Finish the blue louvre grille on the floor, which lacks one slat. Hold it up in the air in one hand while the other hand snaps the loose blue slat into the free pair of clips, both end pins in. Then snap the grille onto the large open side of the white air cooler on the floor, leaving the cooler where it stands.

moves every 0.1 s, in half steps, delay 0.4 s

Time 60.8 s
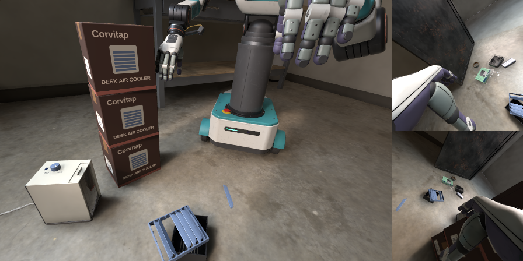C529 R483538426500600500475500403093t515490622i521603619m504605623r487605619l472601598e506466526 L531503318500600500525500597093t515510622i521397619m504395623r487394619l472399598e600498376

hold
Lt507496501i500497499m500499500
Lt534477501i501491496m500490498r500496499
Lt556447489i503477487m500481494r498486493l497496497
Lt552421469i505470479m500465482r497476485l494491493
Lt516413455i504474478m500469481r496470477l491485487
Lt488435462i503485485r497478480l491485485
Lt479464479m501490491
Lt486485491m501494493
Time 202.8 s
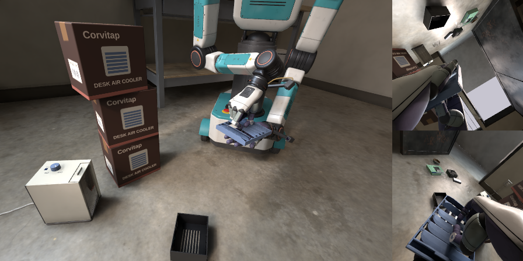C529 R544570385504600499419503442000t517536604i519561605m507532573r492528567l483530559e512525467 L550559380468414459575451544026t555396574i527360593m504349596r483358592l460380581e610522452

hold
R500500500
hold
hold
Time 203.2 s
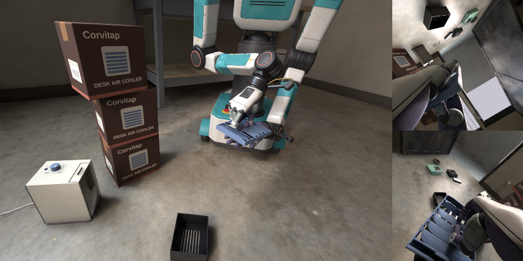C529 R544570385504600499419503442000t517536604i519561605m507532573r492528567l483530559e512525467 L550559380468414459575451544026t555396574i527360593m504349596r483358592l460380581e610522452

R500500500t501503499
Rt500501500i500499500r500500499
Rt500499500i500501500r500500501
Rr499500500
Rt500498500i500502500r500500499
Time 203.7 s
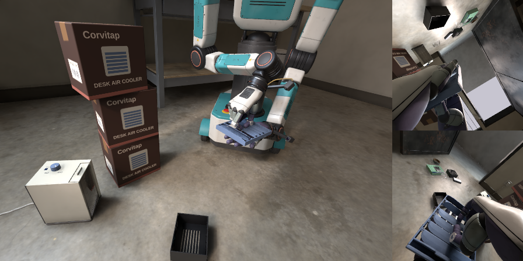C529 R544570385505600499419503442000t517536604i519561605m507532573r492528567l483530559e512525467 L550559380468414459575451544026t555396574i527360593m504349596r483358592l460380581e610522452

Rt500496500i499503500m500501503r500501503l500500502
Rt500496500i499503500m500502508r500502505l500499505
Rm500501506r500502505l499501508
Rm500501503r499502505
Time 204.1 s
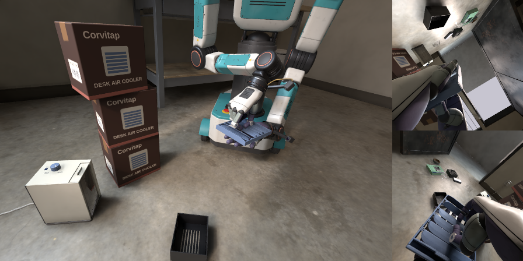C529 R544570385504600499419503442000t517535604i519562605m507532573r492528568l483530559e512525467 L550559380468414459575451544026t555396574i527360593m504349596r483358592l460380581e610522452

R502500501m500501503l500501504
Rr500501503l500501502
Rm500501503r500500502l500501502
Rm499501503r500500502l500501502
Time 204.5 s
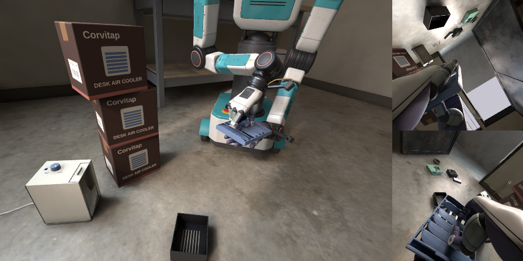C529 R544570385504600499419503442003t518531604i518565605m507534579r492531574l482531566e512525467 L550559380468414459575451544026t555396574i527360593m504349596r483358592l460380581e610522452

R500496500m499501503l500501503
R500494500m500501503
R500492500m500501503
R500492500
R502490501m500501502
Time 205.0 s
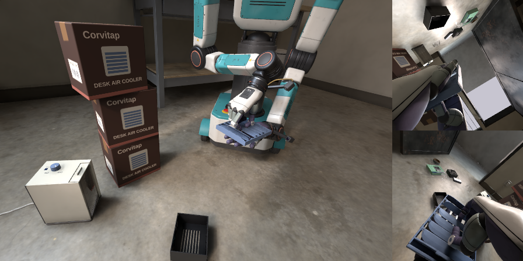C529 R544570385504600499419503442004t518531604i518565605m506535583r491531577l482532569e512525467 L550559380468414459575451544026t555396574i527360593m504349596r483358592l460380581e610522452

R500490503
R499492502
hold
R500498500
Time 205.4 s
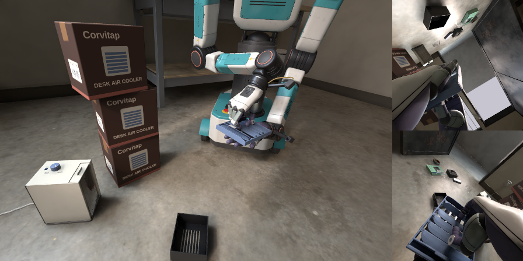C529 R544569385505600499419503442004t518531604i518565605m506536586r491531578l482532570e512525467 L550559380468414459575451544026t555396574i527360593m504349596r483358592l460380581e610522452

hold
hold
R500484500497498503500e494502495
R500472500495494506500
